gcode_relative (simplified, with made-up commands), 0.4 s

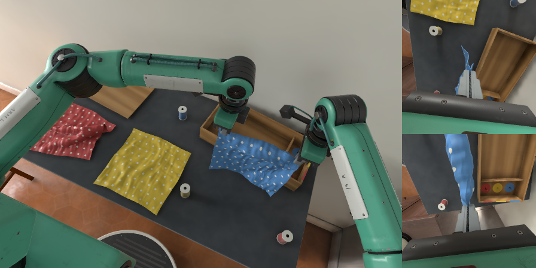R 530 -443 1099, -2 0 -100, 100 -3 -2, 2. L 536 -228 1100, 0 0 -100, 100 -4 0, 2. Base. Camera 144 -285 1706, 49 16 -85, 38 -92 5

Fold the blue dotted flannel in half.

T1 G91 G1 X-56.4 Y1.5 Z-60.1 A0.0 B0.0 C0.0 S0.0
T2 G91 G1 X-55.1 Y2.1 Z-60.5 A0.0 B0.0 C0.0 S0.0
